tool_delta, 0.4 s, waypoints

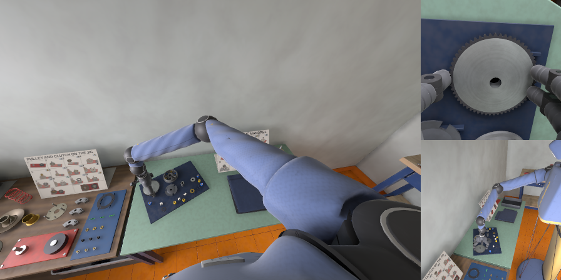R -416 919 481, -4 100 8, -53 -9 85, 100, tips 0 -62 177, 15 60 178, -15 60 179. Base. Camera 1734, 0 69 72, 100 0 0

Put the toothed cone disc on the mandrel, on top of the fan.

R500502483500500500485t500515500i500489500m500488500
